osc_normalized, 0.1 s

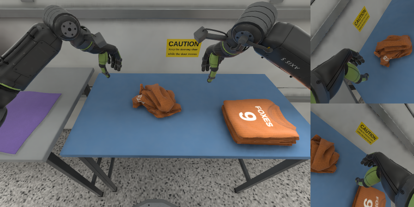R 529 -191 971, 0 0 -100, 100 0 0, 52, tips 15 17 124, 21 84 125, 4 86 125, -12 89 122, -28 91 109. L 569 169 956, 0 0 -100, -86 50 0, 39, tips 15 -20 124, 21 -74 126, 4 -75 125, -12 -75 122, -28 -76 109. Base. Head 0 47. Camera 103 0 1270, 68 0 -73, 0 -100 0

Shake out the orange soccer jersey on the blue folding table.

[0.006, 0.036, -0.056, 0.000, 0.000, 0.000, -0.41, 0.000, 0.000, 0.000, 0.000, 0.000, 0.000, 0.000, 0.000, 0.000, 0.000, 0.000, 0.000, 0.000, 0.000, 0.000, 0.024, -0.037, -0.035, 0.002, 0.003, -0.090, 0.25, 0.000, 0.000, 0.000, 0.000, 0.000, 0.000, 0.000, 0.000, 0.000, 0.000, 0.000, 0.000, 0.000, 0.000, 0.000, 0.000, 0.000, 0.000, 0.000, 0.000]
